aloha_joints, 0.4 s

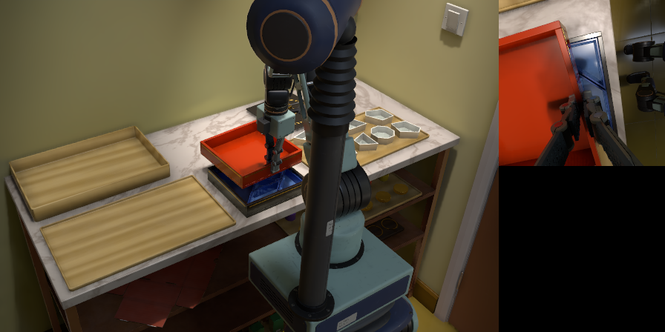R joints 3 23 -18 120 12 36 57, 428 -127 927, 4 -1 -100, -100 -7 -3, 7. Torso joints 370. Base. Camera -622 629 1830, 69 -44 -58, -54 -84 1
[0.044, 0.406, -0.311, 2.102, 0.215, 0.625, 0.997, 0.05, 0.370, 0.000, 0.000, 0.000]

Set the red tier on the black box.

[0.037, 0.320, -0.330, 2.270, 0.219, 0.539, 1.012, 0.00, 0.370, 0.000, 0.000, 0.000]
